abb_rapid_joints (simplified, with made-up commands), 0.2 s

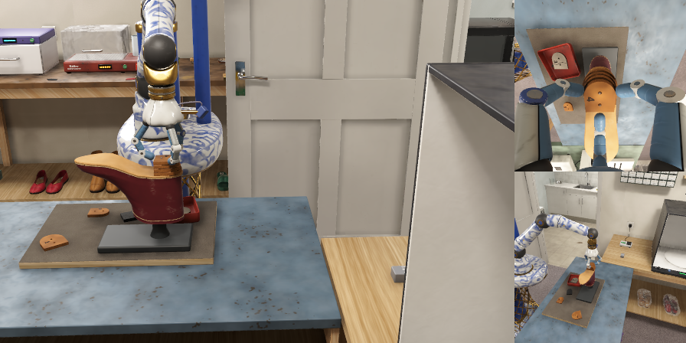R joints -15 37 -11 68 6 75 37, 605 78 233, 0 -2 -100, 84 -54 0, 51, tips 0 -34 136, 29 16 134, -28 15 133. Torso joints 587. Base. Camera 1903 213 721, -93 6 -37, 6 100 0
MoveAbsJ [-15.0,37.2,-11.0,68.4,6.0,75.3,37.2], v10, fine, tool0;
g_MoveTo 50.5;
Set_thumb [0.0,-34.2,136.5];
Set_index [29.4,15.6,134.0];
Set_middle [-28.4,15.5,133.0];
Set_torso [586.7];
Set_base [0.0,0.0,0.0];

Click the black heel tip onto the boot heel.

MoveAbsJ [-14.9,36.7,-11.1,67.7,5.9,76.5,37.1], v40, fine, tool0;
g_MoveTo 52.6;
Set_thumb [0.0,-34.2,135.5];
Set_index [30.0,16.3,135.6];
Set_middle [-30.0,17.2,135.8];
Set_base [0.1,0.1,0.0];
